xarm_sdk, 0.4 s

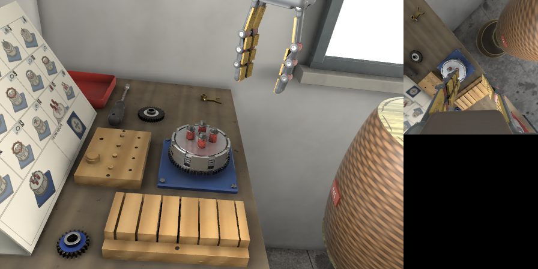R 409 20 1057, 1 0 -100, -90 43 -1, 60. Base. Camera 432 551 1256, 11 -83 -55, -97 -20 12
arm.set_servo_cartesian([409.0, 20.5, 1057.5, -179.6, 0.3, -115.2])
arm.set_gripper_position(389)
base.move(0.0, 0.0, 0.0)

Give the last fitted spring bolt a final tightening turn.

arm.set_servo_cartesian([406.2, 21.8, 1060.9, -180.1, 0.0, -115.2])
arm.set_gripper_position(732)
base.move(0.0, -0.1, 0.0)
